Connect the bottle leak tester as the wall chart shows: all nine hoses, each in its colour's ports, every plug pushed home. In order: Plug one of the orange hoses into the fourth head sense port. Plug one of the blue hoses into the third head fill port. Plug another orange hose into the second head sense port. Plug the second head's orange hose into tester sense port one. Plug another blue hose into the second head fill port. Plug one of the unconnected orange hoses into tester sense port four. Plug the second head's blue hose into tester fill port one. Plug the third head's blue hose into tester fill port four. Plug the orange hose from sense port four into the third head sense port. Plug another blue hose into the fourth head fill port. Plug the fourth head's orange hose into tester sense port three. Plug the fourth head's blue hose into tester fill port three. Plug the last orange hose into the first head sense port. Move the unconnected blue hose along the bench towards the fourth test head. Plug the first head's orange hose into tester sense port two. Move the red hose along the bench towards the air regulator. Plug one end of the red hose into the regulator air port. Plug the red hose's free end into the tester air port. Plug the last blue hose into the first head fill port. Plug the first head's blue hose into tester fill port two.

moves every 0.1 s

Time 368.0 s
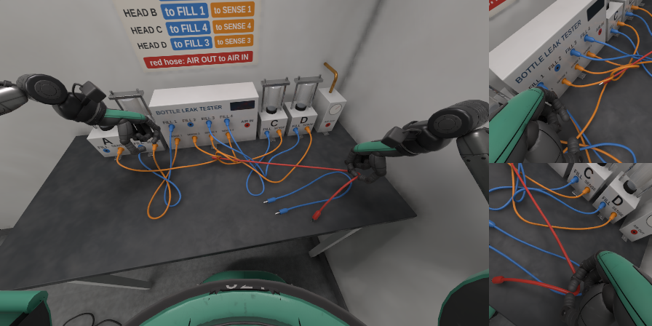C550 R580598312501594467471532590000t518537606i519552608m507545563r490543556l478541551e615580236 L435589333524594473466482408014t517473606i517433607m507456574r490460566l479461560e377534249 E500547

R515499494499501498500e512486489
R513499495499501498500e509489491
R511499496e504495494
hold
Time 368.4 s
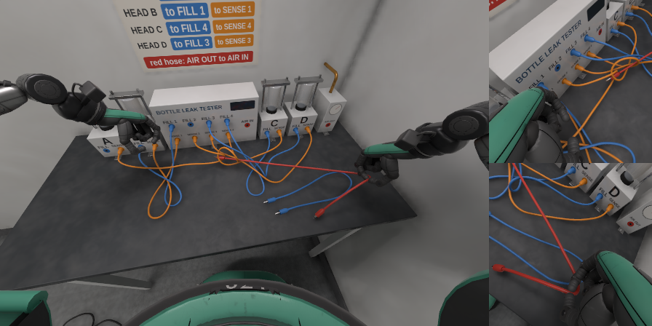C550 R586598310503594465472534590000t518537606i519552608m507545563r490543556l478541551e619576232 L435589333524594473466482408014t517473606i517433607m507456574r490460566l479461560e377534249 E500547

hold
R501500500
hold
hold
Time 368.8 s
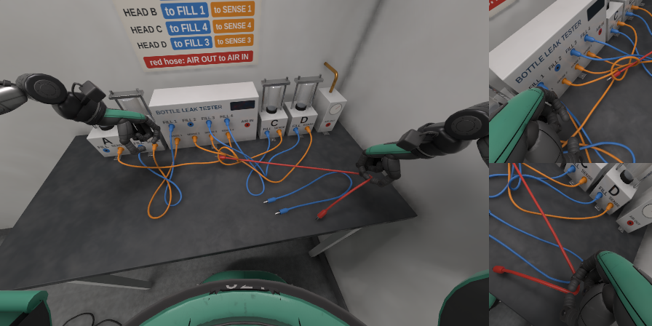C550 R586598309503594465472534590000t518537606i519552608m507545563r490543556l478541551e619576232 L435589333523594473466482408014t517473606i517433607m507456574r490460566l479461560e377534248 E500547

hold
hold
hold
hold
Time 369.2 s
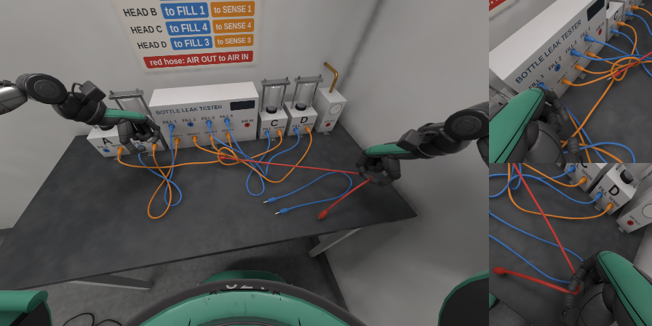C550 R586598309503594465472534590000t518537606i519552608m507545563r490543556l478541551e619576232 L435589333523594473466482408014t517473606i517433607m507456574r490460566l479461560e377534249 E500547

hold
hold
hold
hold
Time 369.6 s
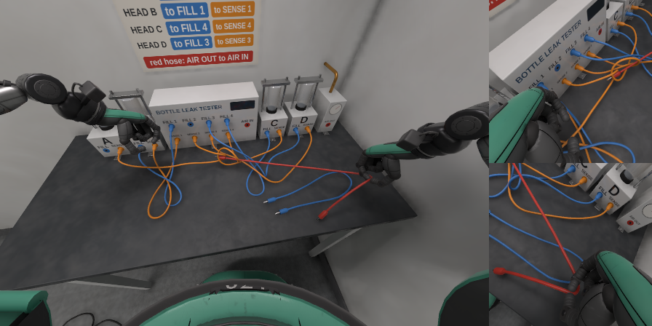C550 R586598309503594465472534590000t518537606i519552608m507545563r490543556l478541551e619576232 L435589333523594473466482408014t517473606i517433607m507456574r490460566l479461560e377534249 E500547

hold
hold
hold
hold
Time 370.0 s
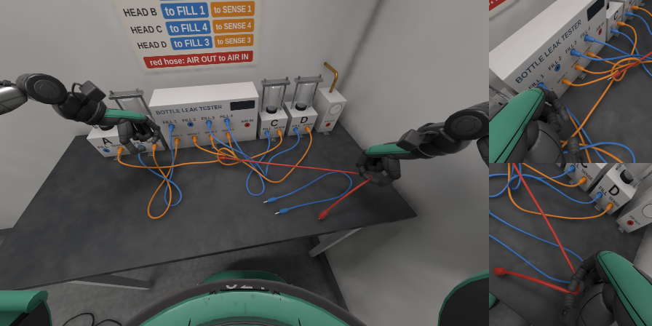C550 R586598309503594465472534590000t518537606i519552608m507545563r490543556l478541551e619576232 L435589333523594473466482408014t517473606i517433607m507456574r490460566l479461560e377534249 E500547

hold
hold
hold
hold
